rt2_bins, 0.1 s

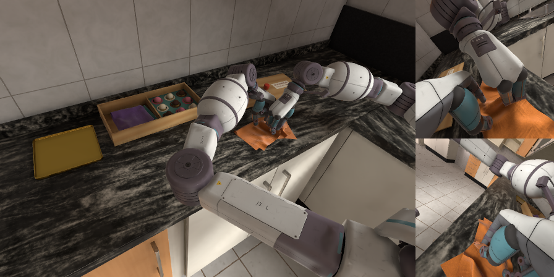R 673 -4 29, -1 0 -100, -12 99 0, 0, tips 22 49 151, 25 69 153, 9 55 79. L 751 7 27, -13 -2 -99, -11 99 0, 23, tips 21 -28 153, 23 -88 155, 9 -55 92. Base. Camera 181 621 662, 61 -38 -70, -46 -88 7

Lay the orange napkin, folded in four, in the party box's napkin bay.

0 128 128 127 128 128 128 255 128 128 128 128 128 128 128 128 128 128 128 125 128 128 128 207 128 128 128 128 128 128 128 128 128 128 128 128
